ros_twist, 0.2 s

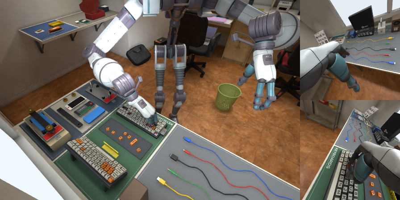R 642 -243 42, -7 9 -99, 76 65 0, 0, tips 24 43 133, 27 73 136, 9 55 81. L 731 162 290, 0 0 -100, -100 0 0, 119, tips 21 14 152, 30 -130 154, 6 -130 154. Base. Camera 1177 -274 722, -71 5 -70, 8 100 -1

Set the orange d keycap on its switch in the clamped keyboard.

right_twist: {linear: {x: 0.003, y: 0.001, z: -0.007}, angular: {x: 0.00, y: 0.00, z: 0.00}}
right_gripper: {position: 0.000}
right_thumb: {thumb_x: 0.000, thumb_y: 0.000, thumb_z: 0.000}
right_index: {index_x: 0.000, index_y: 0.000, index_z: 0.000}
right_middle: {middle_x: 0.000, middle_y: 0.000, middle_z: 0.000}
left_twist: {linear: {x: 0.000, y: 0.000, z: 0.000}, angular: {x: 0.00, y: 0.00, z: 0.00}}
left_gripper: {position: 0.119}
left_thumb: {thumb_x: 0.000, thumb_y: 0.000, thumb_z: 0.000}
left_index: {index_x: 0.000, index_y: 0.000, index_z: 0.000}
left_middle: {middle_x: 0.000, middle_y: 0.000, middle_z: 0.000}
cmd_vel: {linear: {x: 0.000, y: 0.000}, angular: {z: 0.00}}
